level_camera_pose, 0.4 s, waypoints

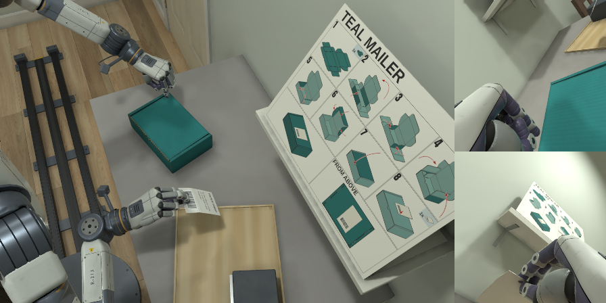R -111 915 464, 85 45 26, 43 -89 14, 0, tips 15 42 124, 24 52 126, 6 53 125, -10 43 56, -22 41 51. L -192 966 862, 30 94 -14, -86 33 40, 0, tips 21 -44 80, 17 -48 125, 6 -43 74, -10 -40 66, -22 -39 60. Base. Camera 1096, 0 83 55, 100 0 0
R472729366585545526543411514000t500500500i500500500m500500500r500500500l500500500 L452741466530594486414533540000t500500500i500500500m500500500r500500500l500500500 B500500500

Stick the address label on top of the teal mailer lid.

R465729389581545537541411519000t502510496i498493497m500494497r500499500 Ll500501500
